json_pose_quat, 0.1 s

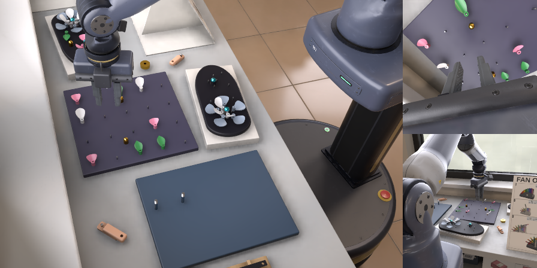R 668 -102 74, 1 0 -100, -90 44 0, 28. Base. Camera 863 580 815, -35 -53 -77, -88 47 7
{"arm": {"position": [0.668, -0.102, 0.074], "rotation": [0.003, -0.527, 0.850, 0.000], "gripper": 0.028}, "base": [0.000, 0.000, 0.000]}

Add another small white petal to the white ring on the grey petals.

{"arm": {"position": [0.708, -0.124, 0.075], "rotation": [0.002, -0.613, 0.790, -0.004]}}
